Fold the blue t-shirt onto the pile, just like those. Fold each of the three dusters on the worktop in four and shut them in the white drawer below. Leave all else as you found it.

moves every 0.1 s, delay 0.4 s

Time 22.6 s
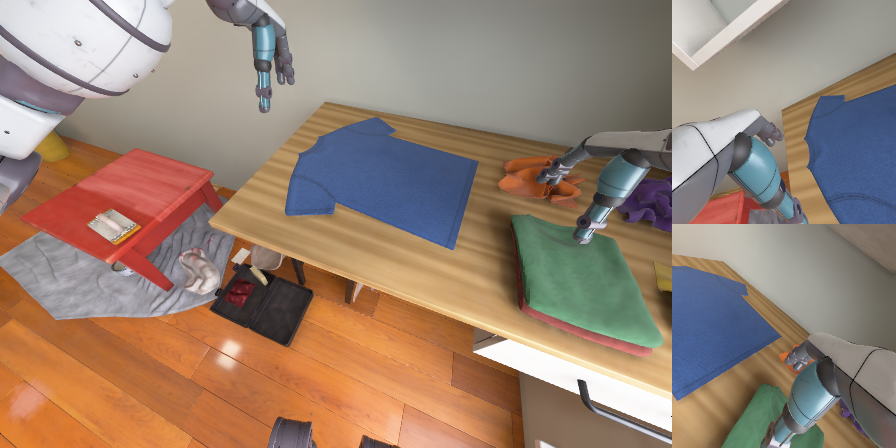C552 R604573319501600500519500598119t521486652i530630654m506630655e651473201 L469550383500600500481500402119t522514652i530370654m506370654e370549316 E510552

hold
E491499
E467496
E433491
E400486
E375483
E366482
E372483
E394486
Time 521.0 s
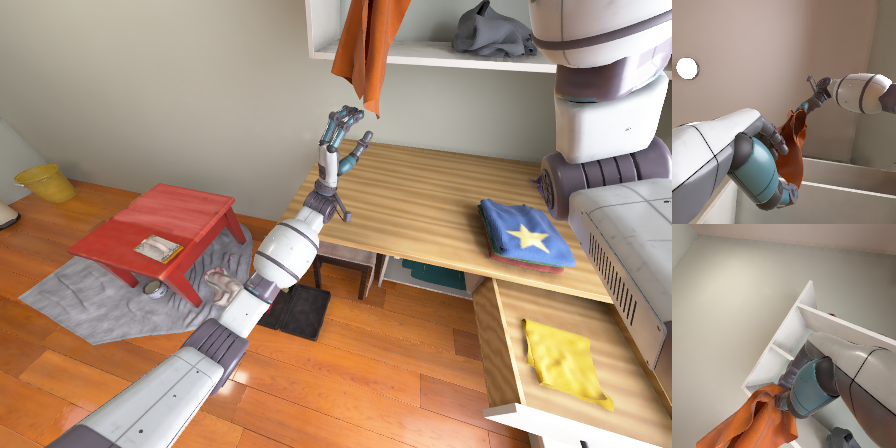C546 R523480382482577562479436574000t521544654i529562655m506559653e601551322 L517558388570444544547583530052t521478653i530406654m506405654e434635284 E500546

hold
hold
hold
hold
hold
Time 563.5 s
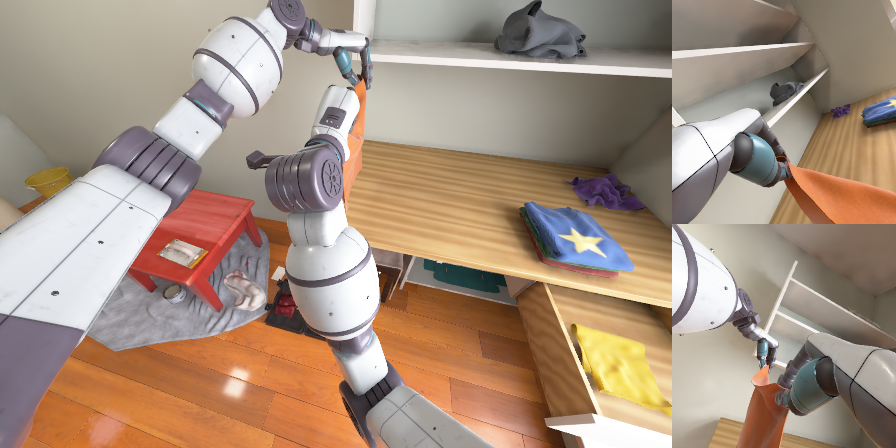C546 R504551375517556581532419549000t521549653i531562655m506560654e519641265 L520548437542589517417546468000t524449654i524431656m506445652e424553331 E500546

L500499500
R500500500
hold
L501500500
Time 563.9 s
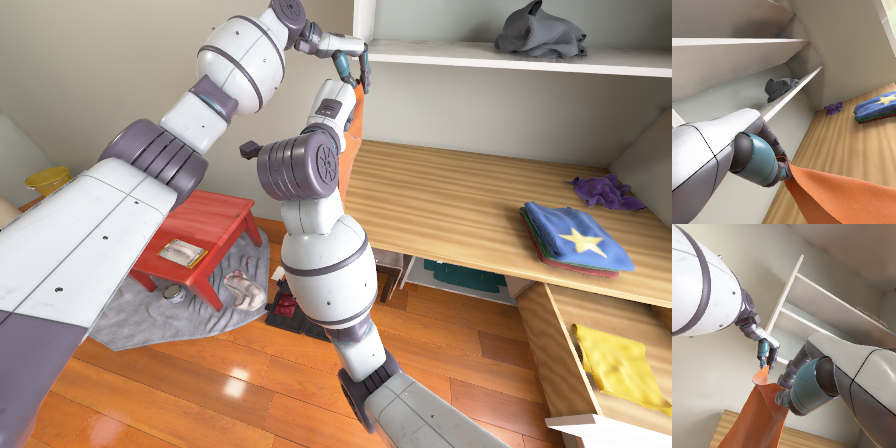C546 R502550376517559578532421552000t521549653i531562655m506560654e519638270 L519550437540591514415542470000t524449654i524431656m506445652e427551332 E500546

L501500500
R501500500 L501500500
hold
hold
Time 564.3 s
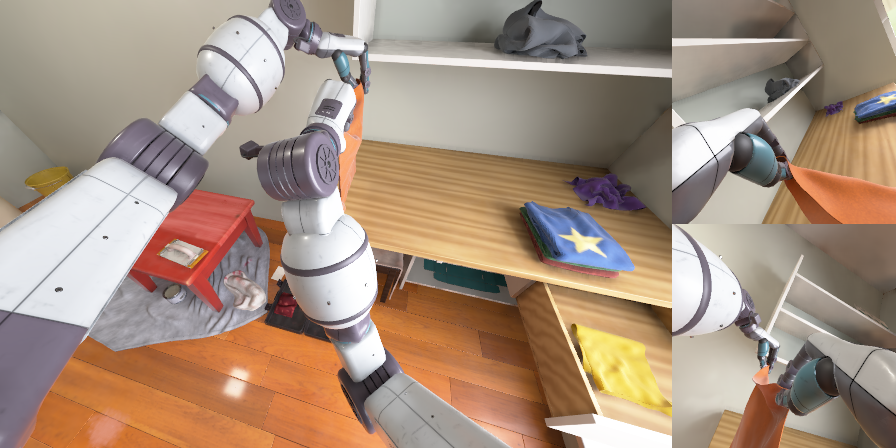C546 R502550376517559579532421552000t521549653i531562655m506560654e519638270 L519550437540591514415542469000t524449654i524431656m506445652e427550332 E500546

hold
hold
hold
R500507500e514502503 L500506500
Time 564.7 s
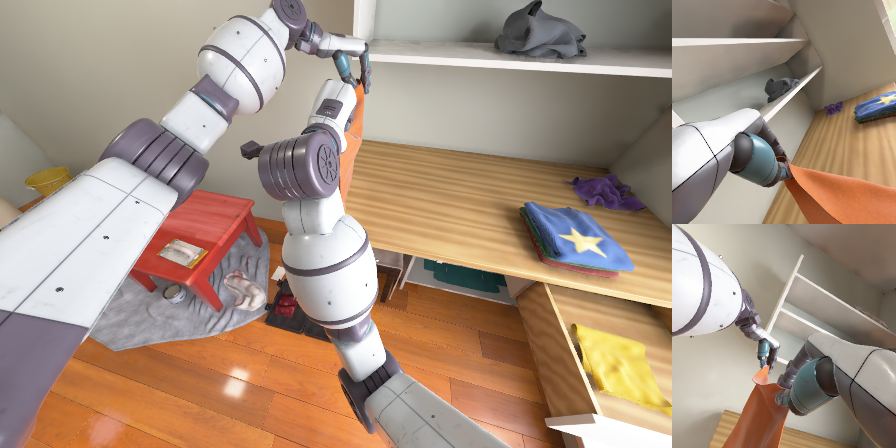C546 R503550376517559579532421552000t521549653i531562655m506560654e519638270 L519550438540591514415542469000t524449654i524431656m506445652e428550332 E500546

R500513500499500500500e528504506 L501513500
R501518501e535505508 L501519500
R501519501499500501500e535504507 L502520500499501501500
R502520500e535504506 L501521500
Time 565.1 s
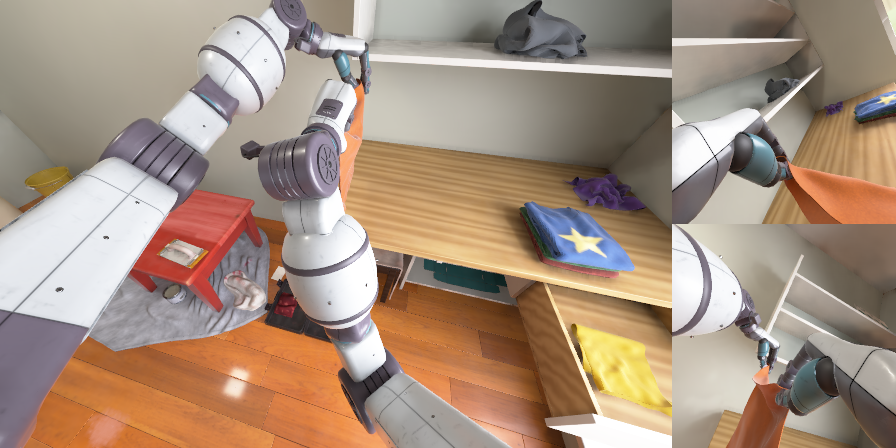C546 R503550376517559579532421552000t521549653i531562655m506560654e519638270 L519550437540591514415542469000t524449654i524431656m506445652e428550332 E500546

R502519499498500501500e534502506 L502519500
R503520499e534501506 L503521499
R503520499e534499506 L504520499500500501500
R505520499498500500500e534498506 L506520499
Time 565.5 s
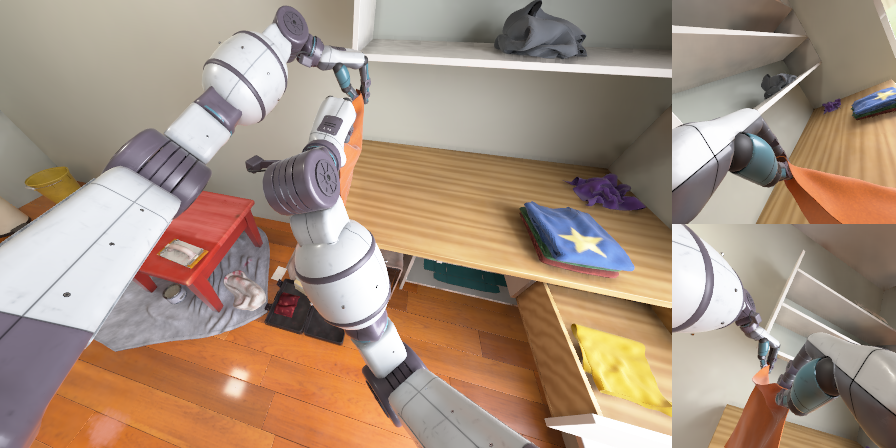C546 R503558376517560578533422553000t521549653i531562655m506560654e532640272 L520558437539591513414541470000t524450654i524431656m506445652e427554331 E500546

R508519499497501501500e533496506 L509519498500500501500
R512519497497501501500e534495506 L513519496499500502500
R516518496497501501500e535496504 L517518495499500502500
R520517494497501501500e530500497 L521517494499500502500
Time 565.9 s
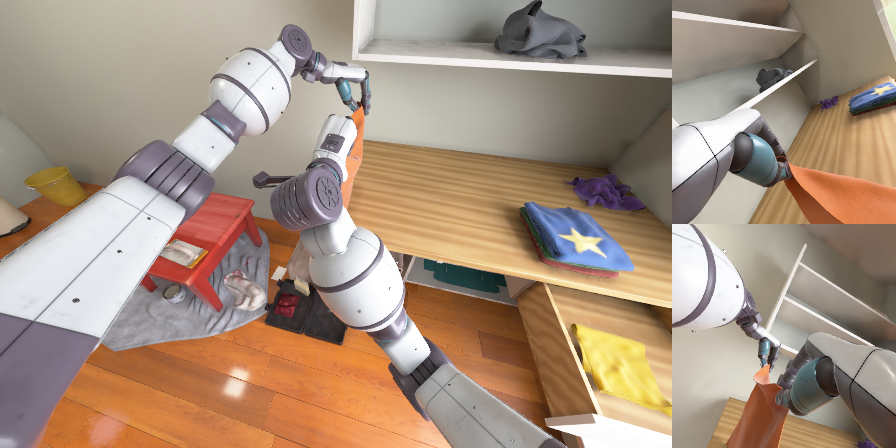C546 R504566375517561577533423554000t521549653i531562655m506560654e546641274 L521566437538591513414541470000t524450654i524431656m506445652e428558331 E500546

R523516494496502501500 L523516494500500502500
R524517494496502500500 L524516493500500502500
R524517494497502500500 L524517493500500502500
R523518494497502501500 L523518494499500502500
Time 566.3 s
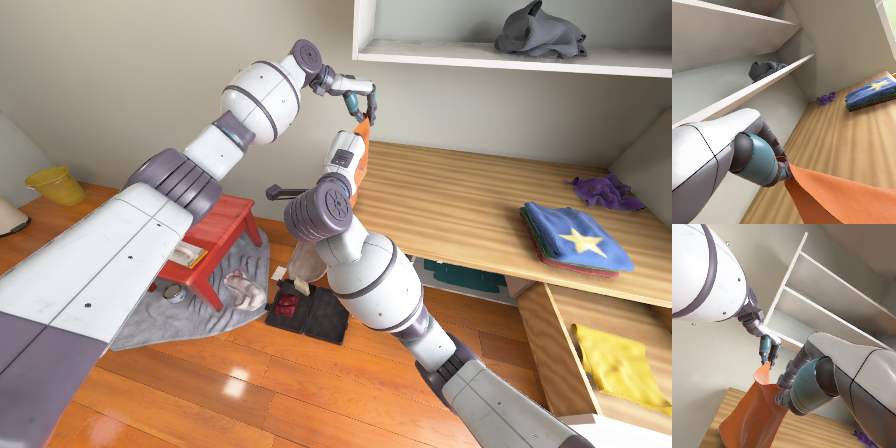C546 R509574374517564575535425556000t521549653i531562655m506560654e561639276 L527574435536592512413538469000t524450654i524431656m506445652e430562330 E500546

R522518494497502501500 L522519494e511503501
R521518495497502501500e508509478 L522518494499500502500
R521518495497502501500e505510477 L521517495
R521518495497502501500 L521517494500500502500
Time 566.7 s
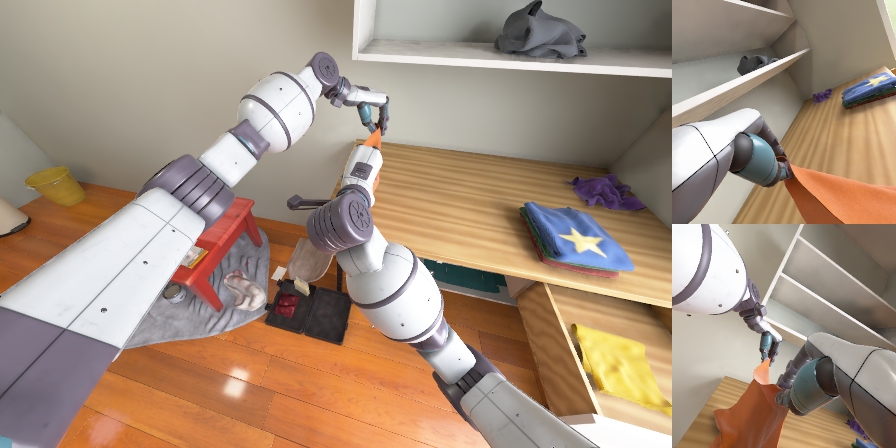C546 R519581371519568571537428558000t521549653i531562655m506560654e570642271 L537581433534593512412536469000t524450654i524431656m506445652e435565330 E500546

R521517495497502501500 L521518494
R521517495497502501500 L521517495499500502500
R520516495497502501500 L520517495
R519516495497502500500 L520515495499500502500
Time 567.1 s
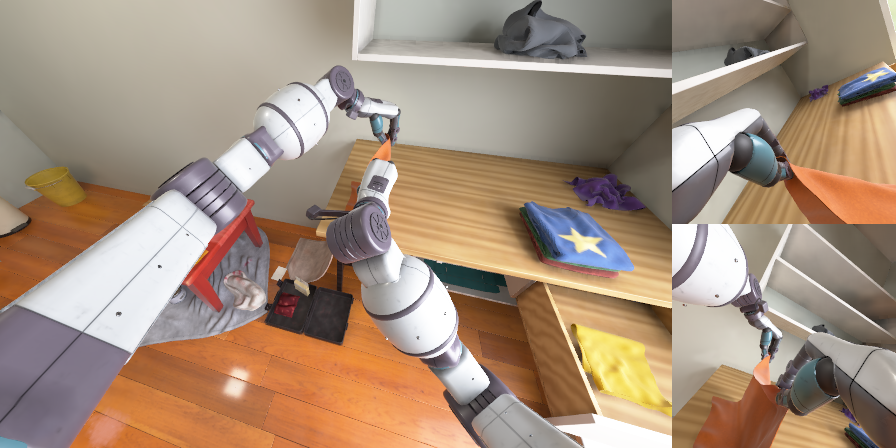C546 R528589369519571568540431560000t521549653i531562655m506560654e574645262 L545589430531594511411533469000t524450654i524431656m506445652e440566330 E500546

R519515495497502500500 L519516495
R519515496498502501500 L519514495500500502500
R518514496498502501500 L518515495
R517514496497502501500 L517513496500500501500
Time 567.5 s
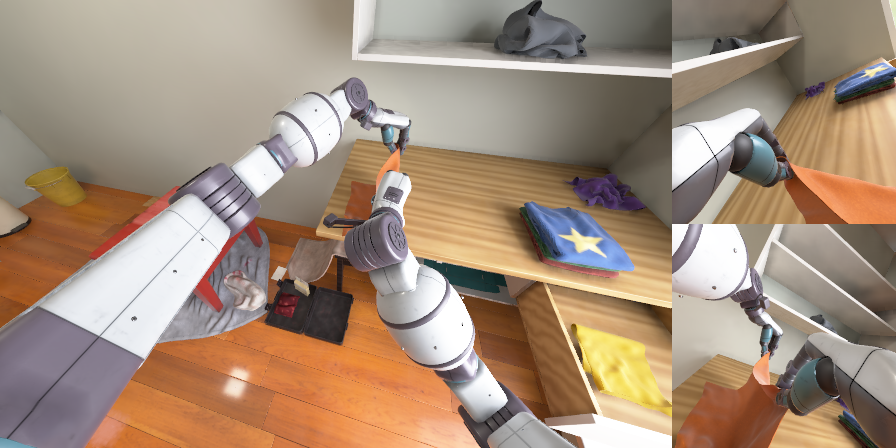C546 R537596366520574565543434562000t521549653i531562655m506560654e580647254 L554596428529595510410531469000t524450654i524431656m506445652e446568330 E500546

R516512496497502501500 L517513496500500501500
R515512496498502500500 L515511497500500502500
R514511497498502500500 L515511496
R513509497 L513509496499500501500e509496500
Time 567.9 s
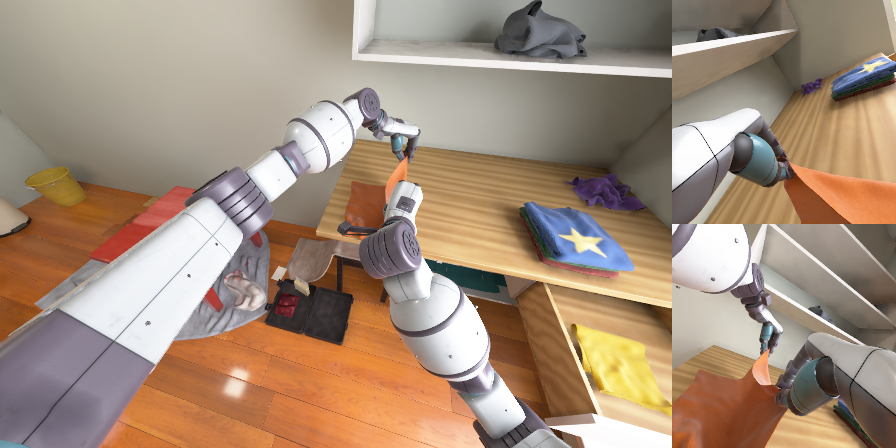C546 R544602365520576562545437563000t521549653i531562655m506560654e585648248 L562602426527596509409529469000t524450654i524431656m506445652e452570329 E500546

R511508497498501501500 L511508497e507494501
R507505498 L506504499
hold
hold
